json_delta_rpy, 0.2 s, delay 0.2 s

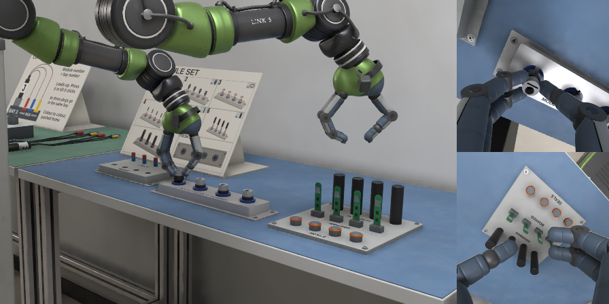R 471 -397 183, 0 0 -100, -71 71 0, 32, tips 0 -25 129, 12 24 131, -12 24 131. L 454 52 58, -3 2 -100, 42 -91 -3, 11, tips 0 15 145, 12 -14 147, -12 -14 147. Base. Camera -533 -1002 388, 72 66 -20, 68 -73 2

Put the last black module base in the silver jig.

{"left": {"position": {"x": -0.9, "y": 0.2, "z": -1.7}, "grip": 0.00}}
